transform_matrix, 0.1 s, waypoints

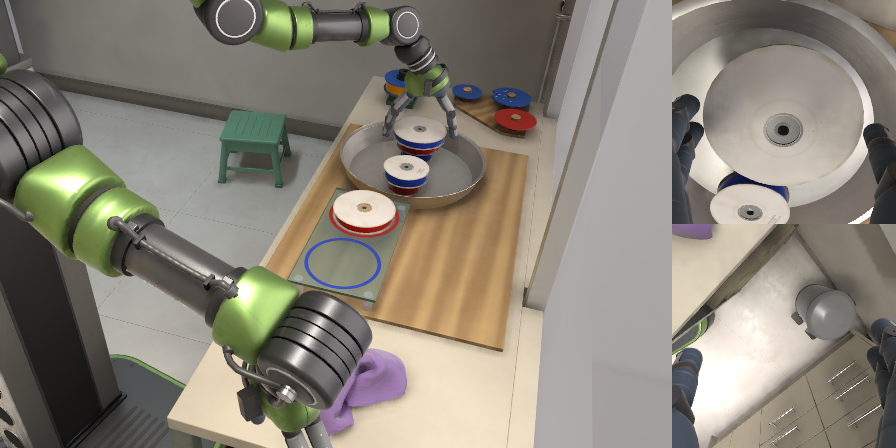R 645 -183 134, 10 -1 -100, 91 -41 9, 126, tips 0 -75 146, 12 74 147, -12 74 147. L 442 647 79, 0 -1 -100, 91 42 -1, 126, tips 0 73 146, 12 -72 147, -12 -72 147. Base. Camera 868 -524 779, -37 70 -62, 87 49 4
right matrix: 0.410 0.907 0.096 0.645 0.911 -0.412 -0.008 -0.183 0.032 0.090 -0.995 0.134; gripper: 0.126; thumb: 0.000 -0.075 0.146; index: 0.012 0.074 0.147; middle: -0.012 0.074 0.147
left matrix: -0.418 0.908 -0.004 0.442 0.908 0.418 -0.006 0.647 -0.004 -0.006 -1.000 0.079; gripper: 0.126; thumb: 0.000 0.073 0.146; index: 0.012 -0.072 0.147; middle: -0.012 -0.072 0.147
base: 0.000 0.000 0.000

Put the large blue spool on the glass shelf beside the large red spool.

right matrix: 0.399 0.912 0.093 0.645 0.917 -0.400 -0.005 -0.184 0.032 0.088 -0.996 0.134
left matrix: -0.409 0.912 -0.003 0.442 0.913 0.409 -0.001 0.647 0.001 -0.003 -1.000 0.079; gripper: 0.107; thumb: 0.000 0.063 0.146; index: 0.012 -0.061 0.146; middle: -0.012 -0.062 0.147
